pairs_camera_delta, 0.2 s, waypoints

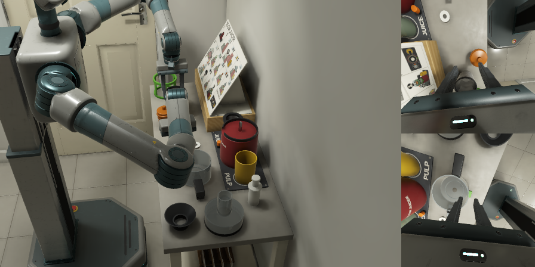R -84 81 1665, 0 78 63, -96 17 -21, 34. L -123 -174 1929, -1 77 63, -98 11 -15, 64. Base. Camera 1242, 0 -78 -63

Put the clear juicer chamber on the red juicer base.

R: position x=+0 y=+9 z=+6 | L: position x=+0 y=+0 z=+0 | base forward=+0 left=+0 turn_left=+0.0
